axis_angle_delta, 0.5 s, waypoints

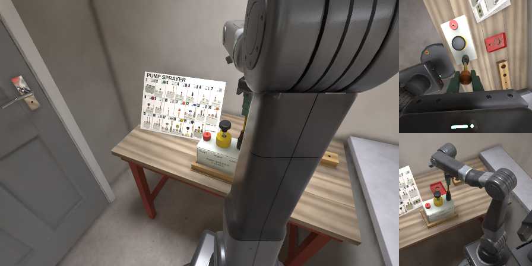R 452 97 321, 0 0 -100, 97 -25 0, 25. Base. Camera -92 34 676, 69 30 -66, 40 -92 0

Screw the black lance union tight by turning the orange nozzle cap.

position: 0.0 0.0 -0.1; rotation: 0.00 0.00 -1.00 63.2; gripper: 0.0
base: 0.0 0.0 0.0
